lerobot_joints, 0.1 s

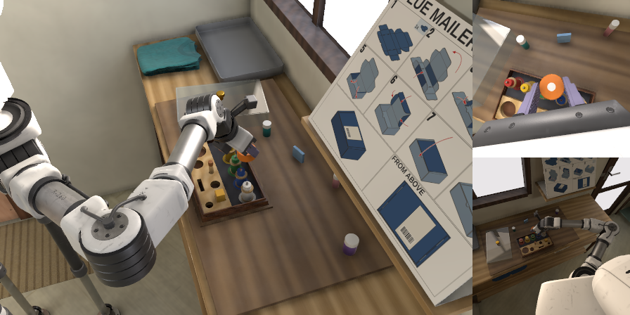R joints 47 100 -90 127 -103 57 40, 687 201 124, 37 40 -84, 73 -68 0, 45. Torso joints 603. Base. Camera 700 -580 877, -3 70 -71, 100 2 -3
{"j1.pos": 46.7, "j2.pos": 99.9, "j3.pos": -90.1, "j4.pos": 127.2, "j5.pos": -102.6, "j6.pos": 57.3, "j7.pos": 40.3, "grip.pos": 41, "t1.pos": 602.7, "forward.pos": 0.0, "left.pos": 0.0, "turn_left.pos": 0.0}

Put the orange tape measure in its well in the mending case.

{"j1.pos": 45.0, "j2.pos": 100.1, "j3.pos": -88.9, "j4.pos": 131.6, "j5.pos": -101.4, "j6.pos": 57.0, "j7.pos": 38.5, "grip.pos": 38, "t1.pos": 602.7, "forward.pos": 0.0, "left.pos": 0.0, "turn_left.pos": 0.0}
